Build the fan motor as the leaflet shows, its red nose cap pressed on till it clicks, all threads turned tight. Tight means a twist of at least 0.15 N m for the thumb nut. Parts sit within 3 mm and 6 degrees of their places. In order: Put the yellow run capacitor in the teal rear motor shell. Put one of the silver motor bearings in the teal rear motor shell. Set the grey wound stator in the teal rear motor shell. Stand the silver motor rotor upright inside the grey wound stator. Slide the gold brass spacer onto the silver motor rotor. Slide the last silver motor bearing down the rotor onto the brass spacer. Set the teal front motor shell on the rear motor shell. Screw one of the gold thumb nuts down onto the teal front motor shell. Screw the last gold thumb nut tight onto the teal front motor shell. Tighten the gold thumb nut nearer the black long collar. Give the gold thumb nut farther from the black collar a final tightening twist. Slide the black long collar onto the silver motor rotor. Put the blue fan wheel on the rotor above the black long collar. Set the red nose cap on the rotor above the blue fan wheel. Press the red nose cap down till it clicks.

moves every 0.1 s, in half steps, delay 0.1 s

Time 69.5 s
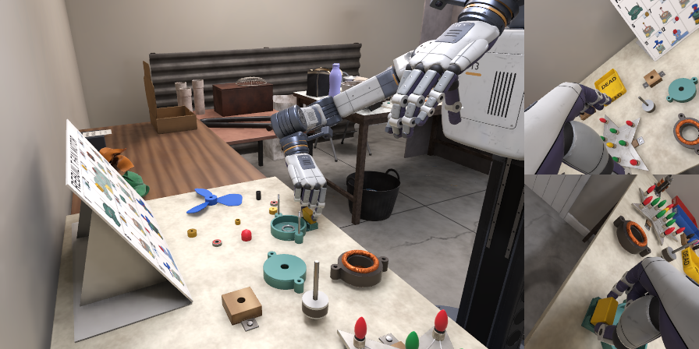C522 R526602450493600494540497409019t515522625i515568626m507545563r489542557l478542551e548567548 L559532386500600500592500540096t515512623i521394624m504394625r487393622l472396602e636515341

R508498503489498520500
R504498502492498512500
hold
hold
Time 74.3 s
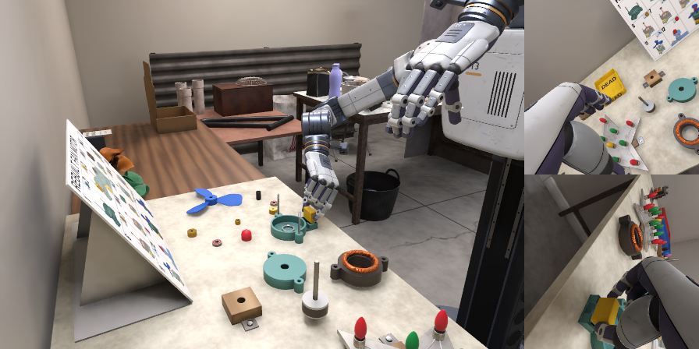C522 R527603451459588478544497410019t515523624i515568626m507545563r490543556l478542551e555569560 L559532386500600500592500540096t515512623i521394624m504394625r487393622l472396602e636516341

R500506500
R500508500
R500500500
hold
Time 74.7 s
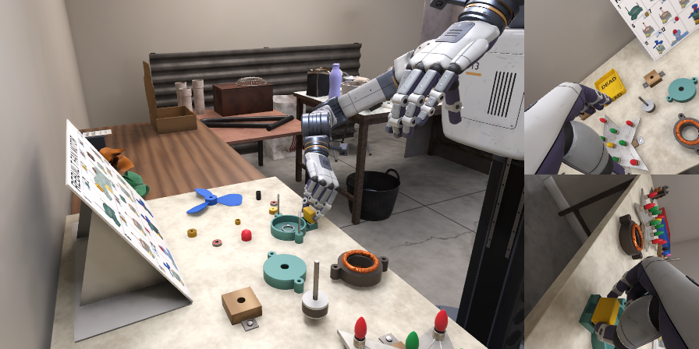C522 R527603451459588477544497410019t515523624i514568626m507545563r490543556l478542551e555570560 L559531386500600500592500540096t515512623i521394624m504394625r487393622l472396602e636515341

hold
hold
hold
hold
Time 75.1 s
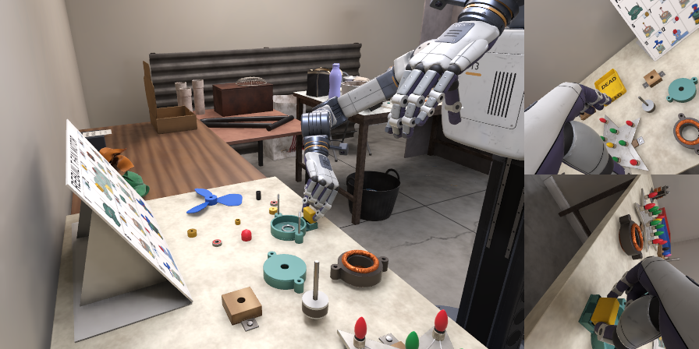C522 R527603451459588478544497410019t515523624i515568626m507545563r490543556l478542551e555570560 L559532386500600500592500540096t515512623i521394624m504394625r487393622l472396602e636516341

hold
R501500502
R501498502
hold
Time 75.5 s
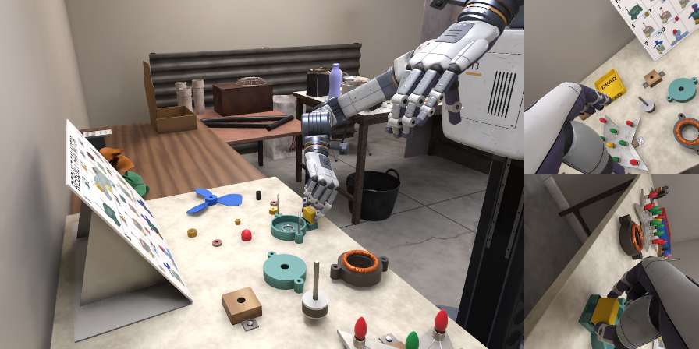C522 R527603451459588478544497410019t515523624i514568626m507545563r490543556l478542551e555570560 L559532386500600500592500540096t515512623i521394624m504394625r487393622l472396602e636516341

hold
R498502501
hold
R500504500
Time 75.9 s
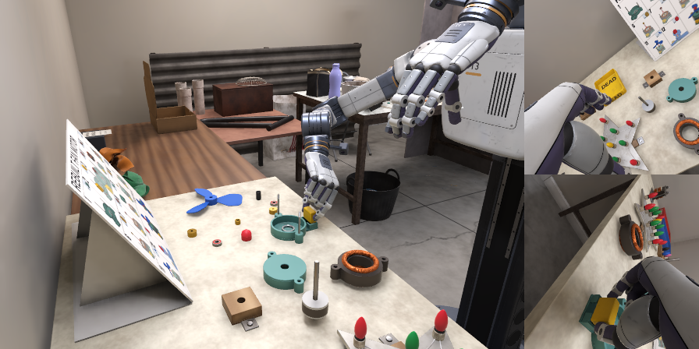C522 R527603451459588478544497410019t515523624i515568626m507545563r490543556l478542551e555569560 L559532386500600500592500540096t515512623i521394624m504394625r487393622l472396602e636516341

R500506500
R500508500
R500500500
hold
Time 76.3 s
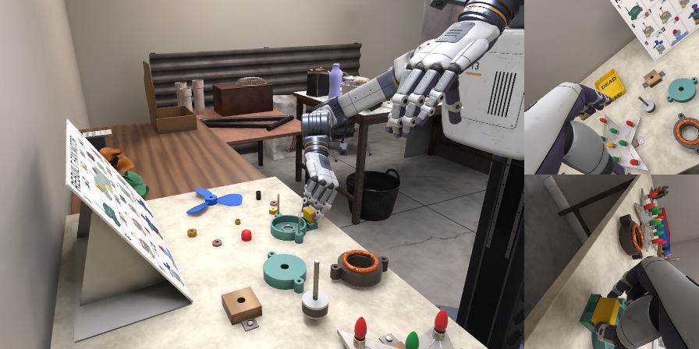C522 R527603451459588477544497410019t515523624i514568626m507545563r490543556l478542551e555570560 L559531386500600500592500540096t515512623i521394624m504394625r487393622l472396602e636515341

hold
hold
hold
hold
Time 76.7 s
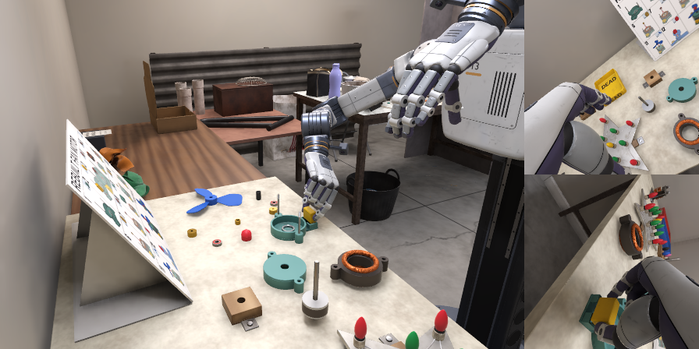C522 R527603451459588478544497410019t515523624i515568626m507545563r490543556l478542551e555569560 L559532386500600500592500540096t515512623i521394624m504394625r487393622l472396602e636516341

hold
R500500500
R500498500
R499498498
R496498498
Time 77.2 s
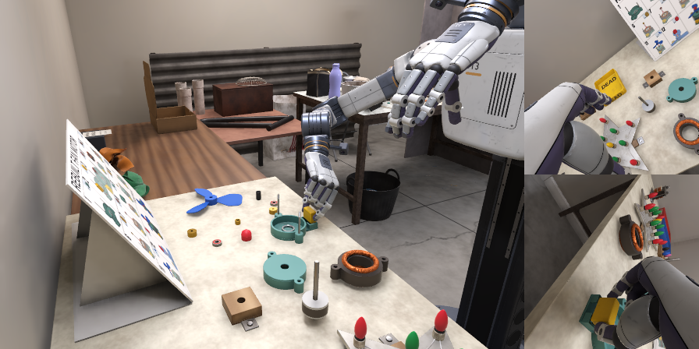C522 R527603451459588478544498410019t515523624i515568626m507545563r490543556l478542551e555569560 L559532386500600500592500540096t515512623i521394624m504394625r487393622l472396602e636516341

R497500500
R500504500
R500506500
R500506500
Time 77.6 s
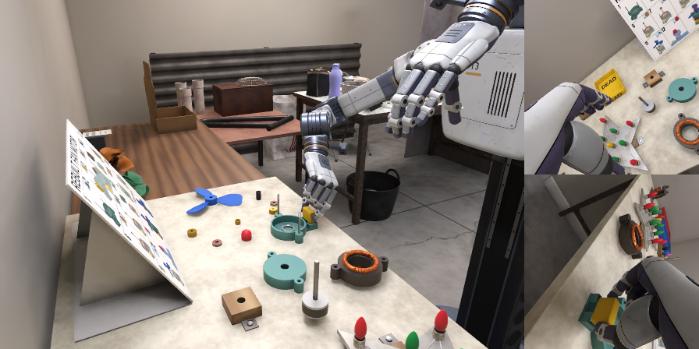C522 R527603451459588478544497410019t515523624i515568626m507545563r490543556l478542551e555569560 L559532386500600500592500540096t515512623i521394624m504394625r487393622l472396602e636515341

R500510500
R500500500
hold
hold
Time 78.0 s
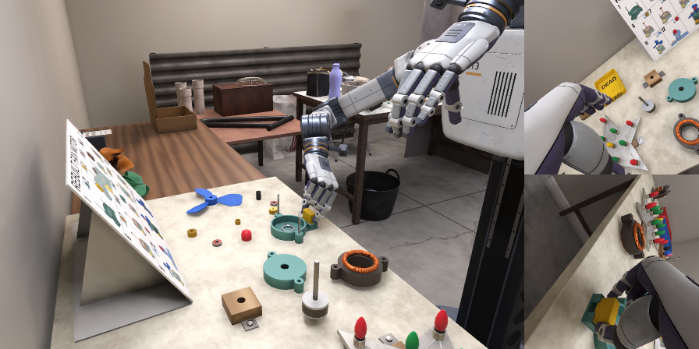C522 R527604451459588478544498410019t515523624i515568626m507545563r490543556l478542551e555570560 L559532386500600500592500540096t515512623i521394624m504394625r487393622l472396602e636516341

R500500500
hold
hold
hold
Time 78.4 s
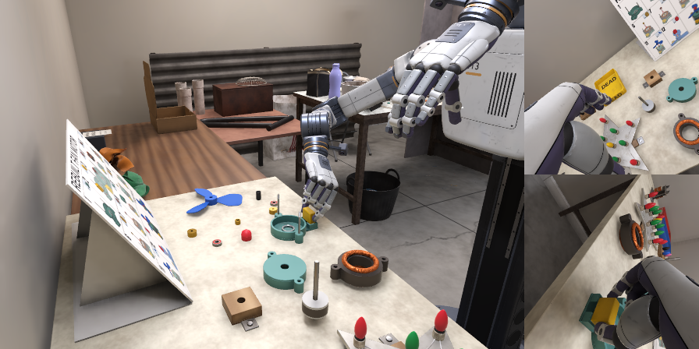C522 R527603451459588478544498410019t515523624i515568626m507545563r490543556l478542551e555570560 L559532386500600500592500540096t515512623i521394624m504394625r487393622l472396602e636516341

hold
R500502500
R500504500
R500506500
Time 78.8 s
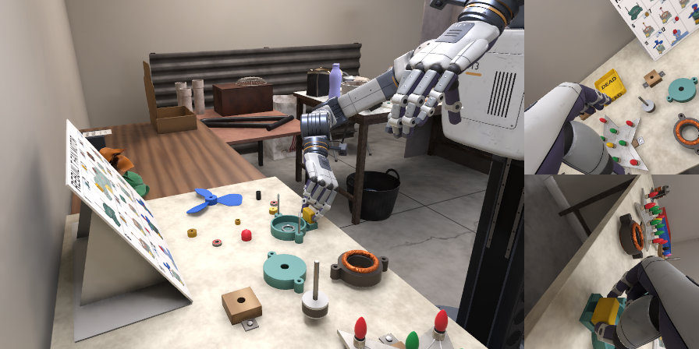C522 R527604451459588478544497410019t515523624i515568626m507545563r490543556l478542551e555570560 L559532386500600500592500540096t515512623i521394624m504394625r487393622l472396602e636515341

R500506500
R501508502
R501508502
R500508500
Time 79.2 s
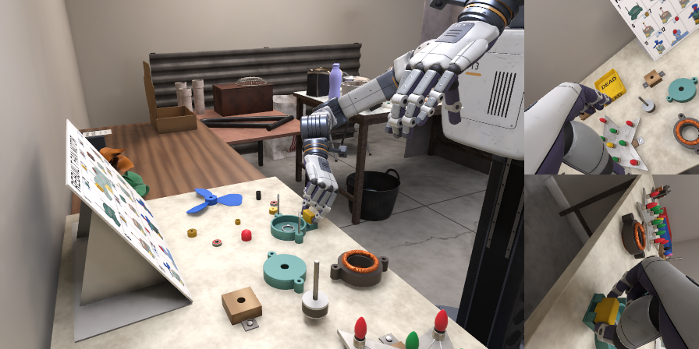C522 R527605451459588478544498410019t515523624i515568626m507545563r490543556l478542551e555570560 L559532386500600500592500540096t515512623i521394624m504394625r487393622l472396602e636515341

R500508500
R500508500
R500508500
R500508500
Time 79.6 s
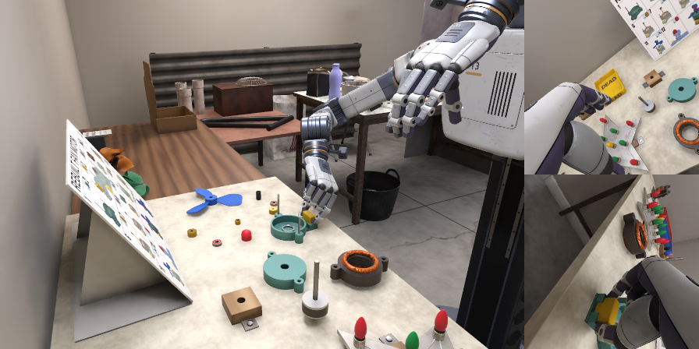C522 R527606451459588477544497410019t514523624i514568626m507545563r490543556l478542551e556570560 L559531386500600500592500540096t515512623i521394624m504394625r487393622l472396602e636515341

hold
R500500500
hold
R499502498
hold
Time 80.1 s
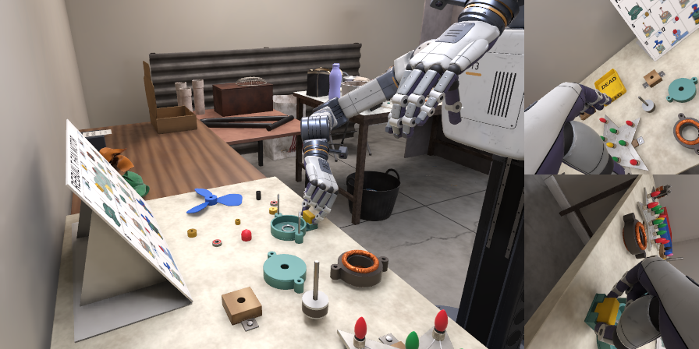C522 R527605451459588478544498410019t515523624i514568626m507545563r490543556l478542551e556570560 L559532386500600500592500540096t515512623i521394624m504394625r487393622l472396602e636516341

R500502500
hold
Rt501509499i501489498
Rt500503500i500497500
Rt500499500i500501500
Rt500497500i500504500
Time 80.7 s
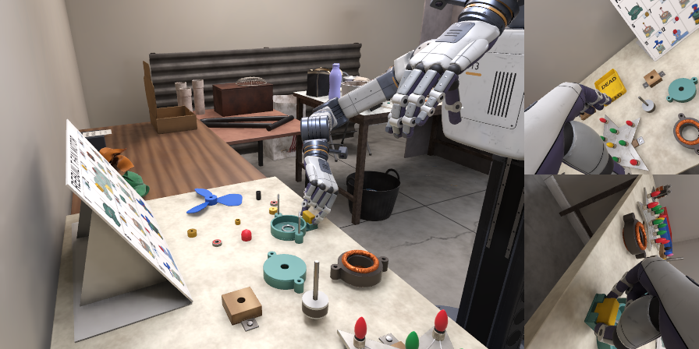C522 R527605451459588478544498410020t514521625i514569626m507545563r490543556l478542551e556570560 L559532386500600500592500540096t515512623i521394624m504394625r487393622l472396602e636515341

Rt500495499i500506499m500500501r500500501
Rt501494499i501508499m500499505r500500503l500500503
Rt501496500i501505500m500498507r500498506l501498505
Rt501501500i501501500m500499507r501496505l500499503
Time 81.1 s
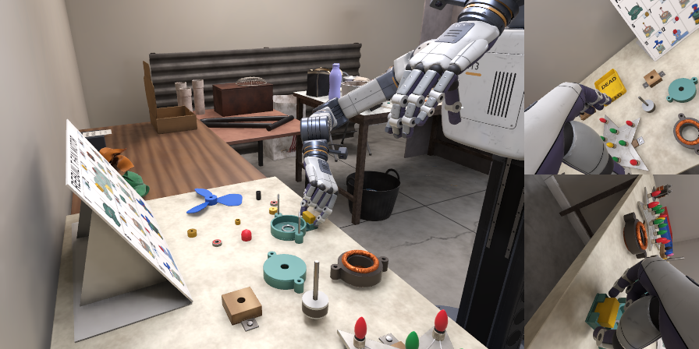C522 R527606451459588478544498410029t515516624i515576625m507544566r490543558l478542553e556571560 L559532386500600500592500540096t515512623i521394624m504394625r487393622l472396602e636516341

R500494500t500501500i500501500m500500506r500498505l501498504
R500470500r500499503
R498446501t500507500i500493500r500500503l501499504
R492436509500504497500t500512500i500488500
